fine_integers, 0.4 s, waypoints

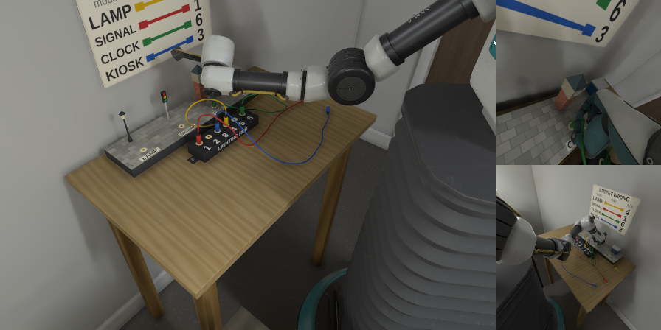R 590 -360 53, 14 1 -99, 3 -100 0, 0, tips 17 37 106, 19 54 108, 7 45 63, -10 42 57, -22 42 51. Base. Camera 362 514 633, 11 -72 -69, -99 -14 -1
58958,-36029,5345,-31302,-521,-2214,0,1743,3660,10613,1889,5364,10825,672,4463,6311,-975,4242,5654,-2190,4153,5150,0,0,0

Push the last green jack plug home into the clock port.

59024,-36066,5605,-31304,-514,-2157,0,2134,6155,8866,2478,2827,8779,672,4564,6205,-1029,4302,5592,-2174,4206,5095,3,9,-1
